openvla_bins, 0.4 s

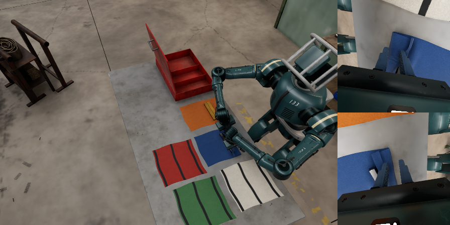R 381 111 1541, 35 48 80, 87 -48 -9, 25. L 409 215 1457, 35 49 80, -88 47 10, 26. Base. Camera 1319, -3 -62 -78

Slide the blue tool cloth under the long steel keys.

119 131 126 128 128 128 59 124 129 127 128 128 128 60 128 128 128
